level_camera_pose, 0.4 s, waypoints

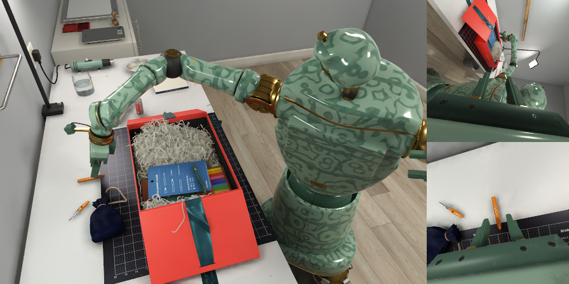R -367 730 686, -34 94 -10, -28 0 96, 36. L 420 475 461, -86 31 41, -19 -93 31, 36. Camera 774, 0 67 74, 100 0 0
R408683421466594490472500596036 L605619365414531541481407531036

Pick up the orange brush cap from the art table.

R409689421465593490473500596036
